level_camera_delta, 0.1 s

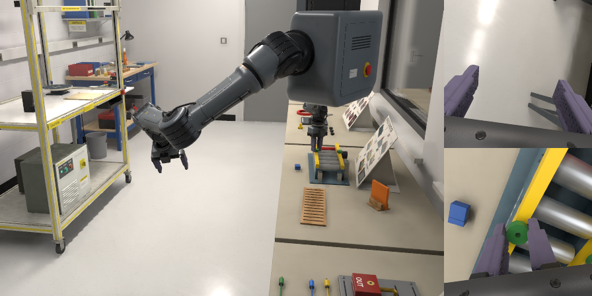R 495 714 2161, 0 100 0, 91 0 42, 27. L -193 587 1560, 18 85 50, 98 -16 -8, 94. Base. Camera 1657, 0 31 95, 100 0 0

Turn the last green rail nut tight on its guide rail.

R501499500499500499515 L500500500 B500500500
